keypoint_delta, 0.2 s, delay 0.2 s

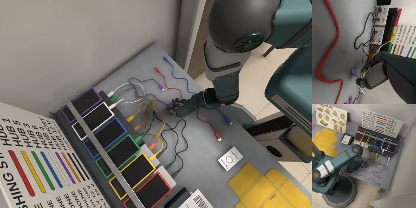R 34 689 221, -61 62 49, -63 0 -77, 13, tips 15 27 125, 15 66 125, 6 44 74. Base. Camera 719, -5 95 31, 100 5 0

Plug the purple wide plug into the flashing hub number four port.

R501518499502500504497500497t500500500i500500500m500500499 B500500500
